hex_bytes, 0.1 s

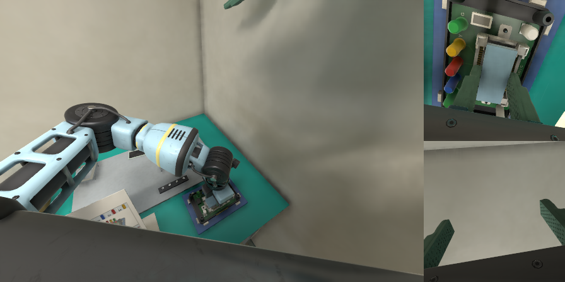R 26 -44 505, -45 33 83, 30 93 -21, 110. L 15 509 212, 0 100 0, 51 0 -86, 33. Base. Camera 1417, 0 71 70, 100 0 0

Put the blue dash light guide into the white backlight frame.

8008008008008008000008007FD828800800800FFF800800800
